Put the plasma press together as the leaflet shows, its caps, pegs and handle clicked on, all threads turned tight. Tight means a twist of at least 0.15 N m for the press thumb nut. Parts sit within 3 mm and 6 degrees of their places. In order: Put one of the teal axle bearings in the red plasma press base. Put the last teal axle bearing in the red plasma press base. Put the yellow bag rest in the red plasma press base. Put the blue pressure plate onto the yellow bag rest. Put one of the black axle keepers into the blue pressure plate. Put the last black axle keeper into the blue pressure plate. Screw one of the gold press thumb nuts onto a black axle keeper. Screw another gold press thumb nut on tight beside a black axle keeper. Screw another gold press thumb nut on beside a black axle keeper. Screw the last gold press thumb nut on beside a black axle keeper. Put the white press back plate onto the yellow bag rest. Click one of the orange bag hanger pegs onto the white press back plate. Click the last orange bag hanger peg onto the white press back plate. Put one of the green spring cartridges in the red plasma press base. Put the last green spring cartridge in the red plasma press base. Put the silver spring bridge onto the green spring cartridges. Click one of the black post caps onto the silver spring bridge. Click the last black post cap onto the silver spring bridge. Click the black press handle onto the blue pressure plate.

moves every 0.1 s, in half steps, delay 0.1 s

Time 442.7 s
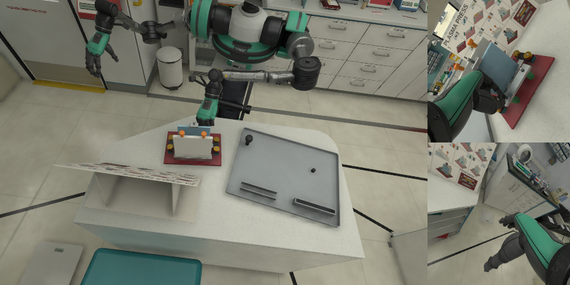C556 R393662451500600500455500411096t515488623i521606624m504606625r487607622l472604602e426670531 L500694399513599489543504590003t515465624i515439625m506455563r490457556l478458551e588629417

L500508500e496500501
Le500498500
hold
hold
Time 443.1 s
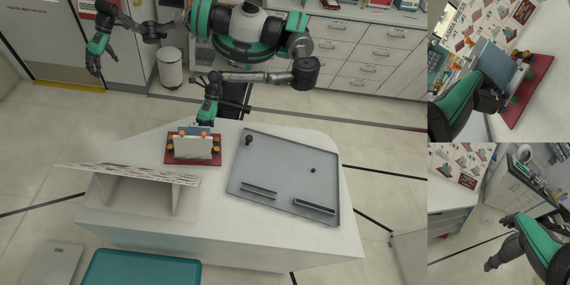C556 R393662451500600500455500411096t515488623i521606624m504606625r487607622l472604602e426670531 L500695399513599489543504590003t515465624i515439625m506455563r490457556l478458551e588629417

hold
L500506500t501485495i503516494m500501501r500501501l500500501
L500510500t502475490i505525489
L500514500t503471487i506528487
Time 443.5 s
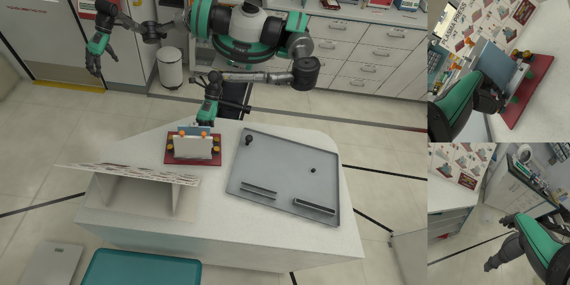C556 R393662451500600500455500411096t515488623i521606624m504606625r487607622l472604602e426670531 L500695399513599489543504590003t515465624i515439625m506455563r490457556l478458551e588630417

L500514500t503470486i506529486m500500499r500499500l501500499
L503514501r500499499
L502518499
L502518499t505472487
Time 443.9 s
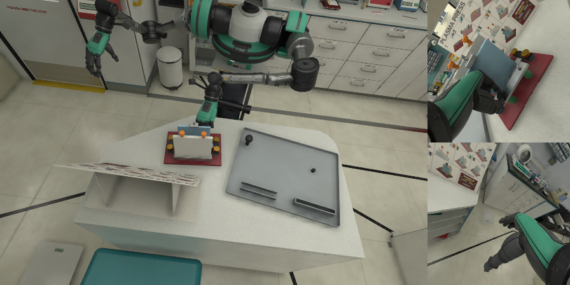C556 R394662451500600500455500411096t515488623i521606624m504606625r487607622l472604602e426670531 L500697399513599489543505590000t514463624i516440625m506455563r490457556l478458551e588631417

L503514498
L503508498
L502500499i505528487
L502492499
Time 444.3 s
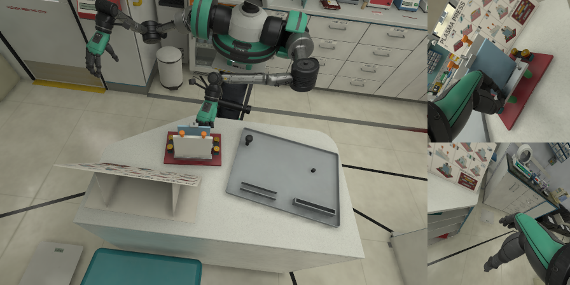C556 R393662451500600500455500411096t515488623i521606624m504606625r487607622l472604602e426670531 L500697399513599489543505590001t514463624i516440625m506455563r490457556l478458551e588631417

L502486499t504473488e501484502
L500486500i504527487e501486502
hold
Lt502474489i503525489
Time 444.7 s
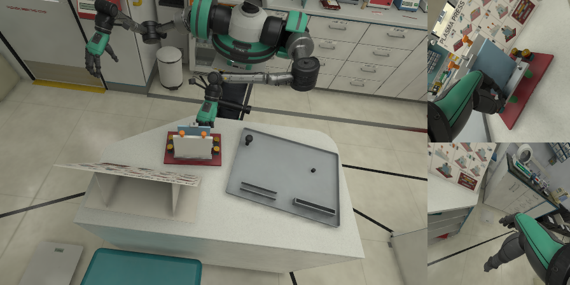C556 R393662451500600500455500411096t515488623i521606624m504606625r487607622l472604602e426670531 L500697399513599490543504590001t516464624i517440625m506455563r490457556l478458551e588629417

hold
Lt501481493i502519493
L500492500t500493498i500507498
L500496500t500500499i499500500
L501498502t500500499i500499500
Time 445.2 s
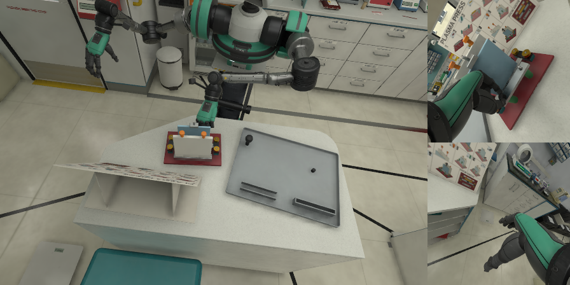C556 R393662451500600500455500411096t515488623i521606624m504606625r487607622l472604602e426670531 L500696399513599489543504590003t516465625i517440626m506455563r490457556l478458551e588629417

Lt500500499i500498499
L501500502t500501500i500498500
L501498502t500505500i500495500m500500502r500501501l500501501
L501488502t500506500i499495500m500501506r500500503l501503503
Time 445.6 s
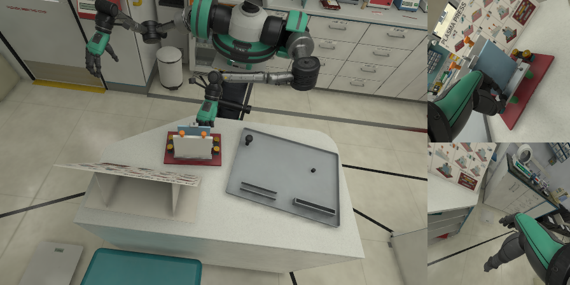C556 R393662451500600500455500411096t515488623i521606624m504606625r487607622l472604602e426670531 L500696399513599489543505590006t516467624i517437625m506455563r490457556l478458551e588629417

L503476501t500504500i499498500m500500506r500501504l500502505
L507468503t500503500i499499500m500500506r500501503
L517468503502498499500i499500500m500500502r500503504l500500502
L542474508501492497500m500500502r500502504l501500502
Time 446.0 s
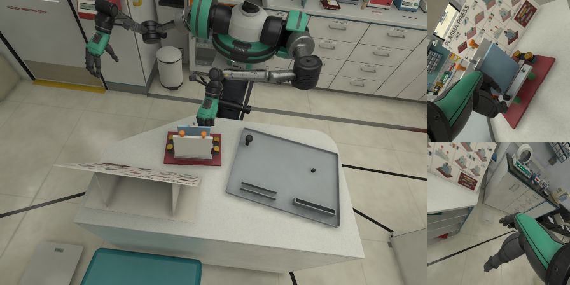C556 R393663451500600500455500411096t515488623i521606624m504606625r487607622l472604602e426670531 L501691399513599489543504590013t516473624i516433626m506456569r490458560l478461555e589627417

L568480512499490496500m500500502
L595482516501486494500r500500502l501500502e572480503
L614484515503484493500m500500502r500500502l500500502e583476509
L623486507504482492500m500500502
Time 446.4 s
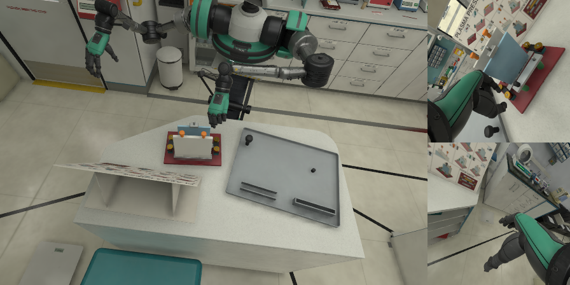C556 R393663451500600500455500411096t515488623i521606624m504606625r487607622l472604602e426670531 L515686402516598490536503593014t516474624i515433626m506456572r490460564l479461557e600624417

L622488496504482492500l500500501
L619496476503484491500
L614500455502484492500m500500501e590504531
L607504441502484492500e581506535
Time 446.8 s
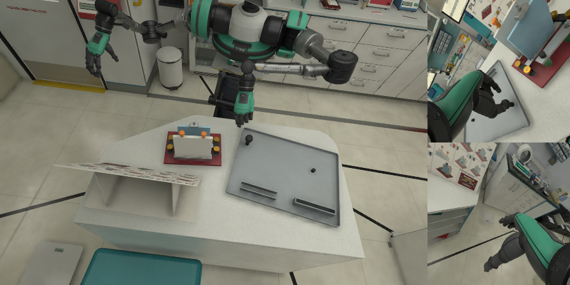C556 R394662451500600500455500411096t515488623i521606624m504606625r487607622l472604602e426670531 L538684402521598494526500597014t516474624i515433626m506456574r490460565l478461559e622623422

L603504434502486492500e570510537
L607502441500488493500e572514543
L611504450498488494500e572516550
L613508456497488495500e572518553
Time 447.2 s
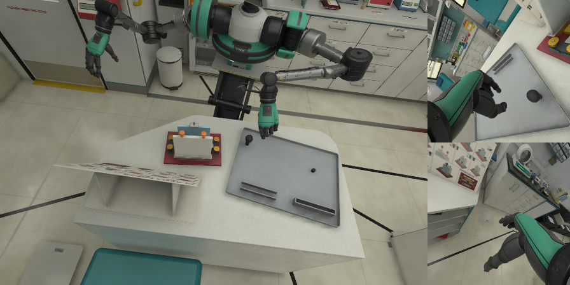C556 R393663451500600500455500411096t515488623i521606624m504606625r487607622l472604602e426670531 L565685388527596498514498599014t516474624i515433626m507457574r490460566l478461559e639625430

L615516459496490498500e565524558
L612524459496492498500e556526559
L608532457496494498500e549526556
L607538455496496498500
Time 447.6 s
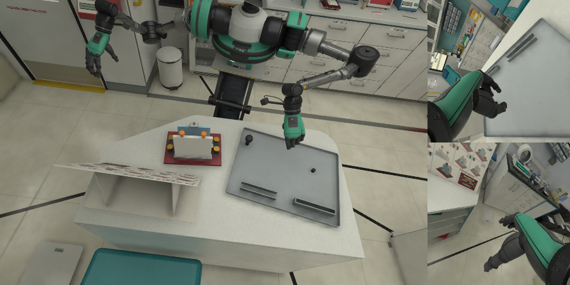C556 R394662451500600500455500411096t515488623i521606624m504606625r487607622l472604602e426670531 L590688378529596499506500600014t516474624i515433626m507457574r490460566l478461559e653630443

L604542454496496498500
L598544456496496498500
L588542458
L565538468496498501500
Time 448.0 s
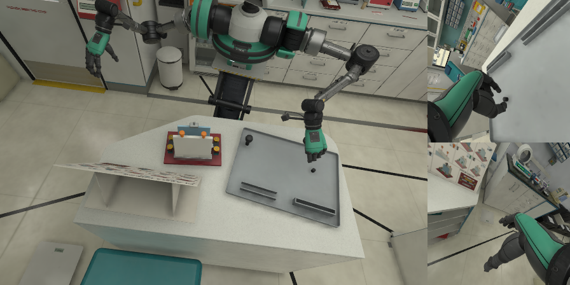C556 R394662451500600500455500411096t515488623i521606624m504606625r487607622l472604602e426670531 L611696370531595498503501600014t516474624i515433626m507457574r490460566l478461559e660635452

L540532481
L518530491
L504526495
L497516499
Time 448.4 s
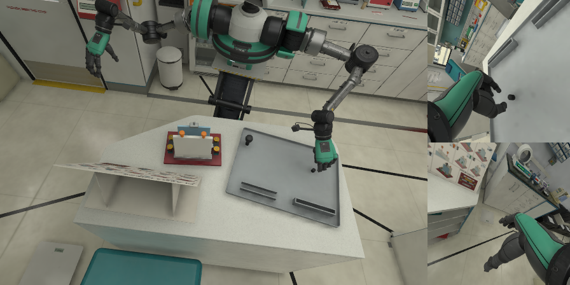C556 R394662451500600500455500411096t515488623i521606624m504606625r487607622l472604602e426670531 L624705364531595496502503600014t516474624i515433626m507457574r490460566l478461559e661637454

hold
hold
hold
L500508500
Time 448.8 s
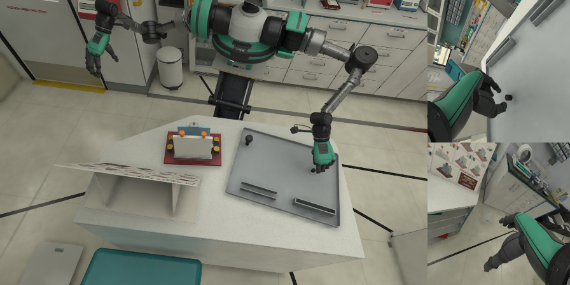C556 R393662451500600500455500411096t515488623i521606624m504606625r487607622l472604602e426670531 L624707363531595496502504600014t516474624i515433626m507457574r490460566l478461559e661637454

L500516500
L500522500
L499524498t500498500i500503500
L499518498t499496500i500505500
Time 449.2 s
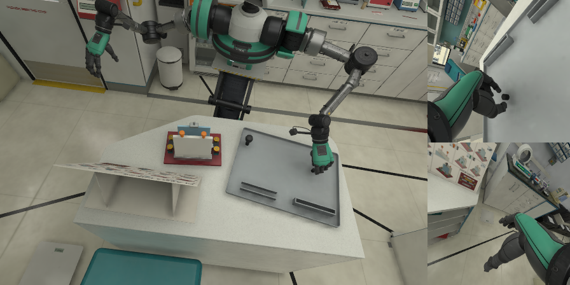C556 R393662451500600500455500411096t515488623i521606624m504606625r487607622l472604602e426670531 L624711363531595496502503600014t516474624i515433626m507457574r490460566l478461559e660637453

L500510500i500506500
Lt500496500i501506500
Lt500496500i501506500
L500500500i501506500
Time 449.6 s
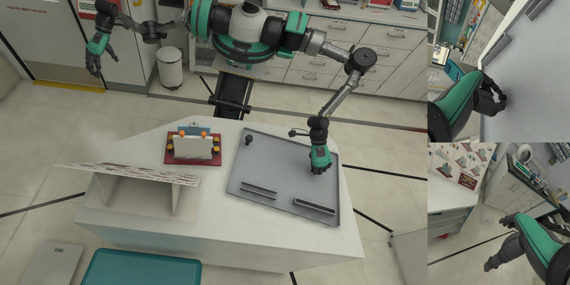C556 R393662451500600500455500411096t515488623i521606624m504606625r487607622l472604602e426670531 L624713363531595496502503600006t515469624i516440626m506456574r490460566l478461559e660638452

Lt500499500i500503499
Lt501495498i501506497m500500498r500499499l501500499
Lt501491497i501508496m500500497r500500497l501500497
L500498500i501507498m500500497
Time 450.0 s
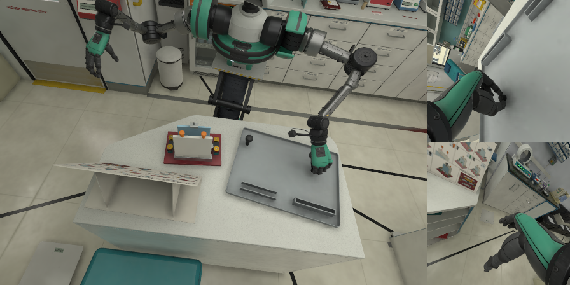C556 R393662451500600500455500411096t515488623i521606624m504606625r487607622l472604602e426670531 L623713363531595496502504600004t515469624i516442625m507456573r490460565l479461559e660638452

L500486500i501507498m500500497r500500497l501500497
L500470500m500500497r500500497
L497444502m500500497l500499498
L491422504m500500497r500500497l500500498
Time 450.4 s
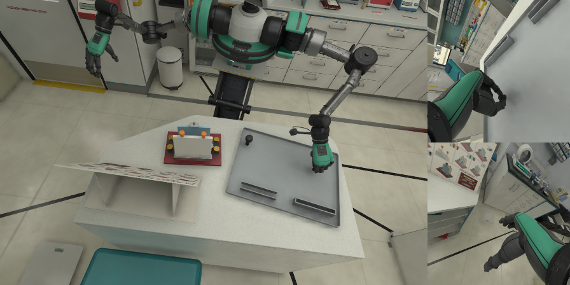C556 R393662451500600500455500411096t515488623i521606624m504606625r487607622l472604602e426670531 L623709363531595496502504600004t515468624i516442625m507456569r490460561l479461555e660638453

L480402506499502498500
L465392512501504497500m500500497r500499497l500499498
L446394517501506497500e493476486
Re499498503 L432402521501506497500m500500497e484470477
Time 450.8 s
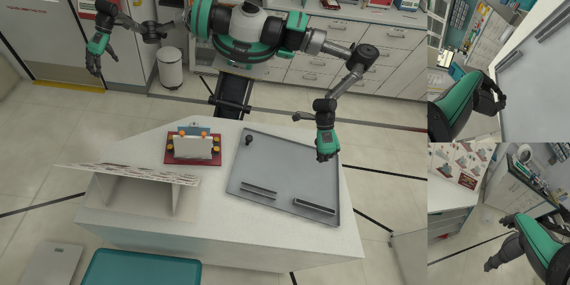C556 R394662451500600500455500411096t515488623i521606624m504606625r487607622l472604602e426670531 L618687365532595495504504600004t515468624i516442625m507456566r490460558l479460552e662635455

L418416526499508496500r500499499l500499499
L407432531501510494500
L400440533499510496500m500499498r499499499l500499499
L395450537499510496500e458460451
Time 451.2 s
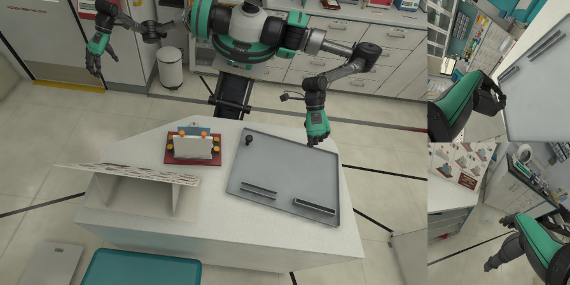C556 R394662451500600500455500411096t515488623i521606624m504606625r487607622l472604602e426669532 L602671370534594492510505599004t515468624i516442625m507456564r490459557l478459551e657629449

L392458541499512496500e450458450
L394462542499514496500r500498499e443460451
L393464545499516496500e438458455
L395464548499516498500e435458460
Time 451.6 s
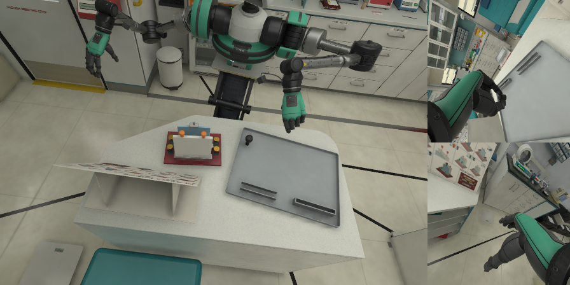C556 R393662451500600500455500411096t515488623i521606624m504606625r487607622l472604602e426669532 L579661378536593488519505598004t515468624i516442625m507455562r490458556l478458551e647621438

L397466552499518498500e433460465
L399468558499520498500e432460471
L400474559500518500500
L399478558500516500500
